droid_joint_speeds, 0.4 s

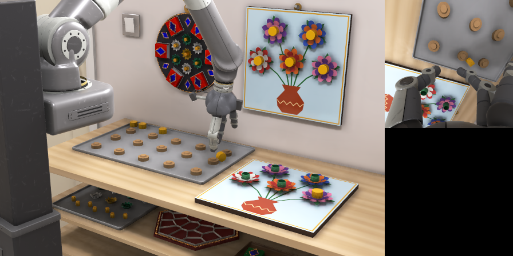R joints -2 51 -10 101 21 38 -68, 607 -21 906, 1 13 -99, 89 45 7, 38, tips 0 -32 176, 30 125 157, 0 29 178, -30 124 157. Torso joints 903. Base. Camera -680 -1134 1527, 69 65 -32, 69 -72 1

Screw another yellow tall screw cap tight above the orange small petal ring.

[-0.32, 0.52, -0.40, -0.87, -0.01, 0.86, 1.21, 0.75, 0.000, 0.000, 0.000, 0.000, 0.000, 0.000, 0.000, 0.000, 0.000, 0.000, 0.000, 0.000, 0.000, 0.000, 0.000, 0.000]
